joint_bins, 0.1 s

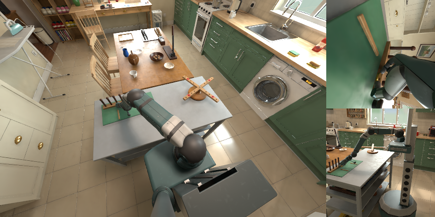R joints -24 80 70 -23 -56, 727 278 25, 61 -27 -74, 41 91 0, 17, tips 17 23 107, 17 66 108, 6 45 64. Torso joints 729. Base. Head -22 57. Camera 5 147 907, 50 -21 -84, -38 -93 0

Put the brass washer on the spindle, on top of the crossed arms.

128 127 129 128 128 39 128 128 128 128 128 128 128 127 129 128 128 128 128 128 128
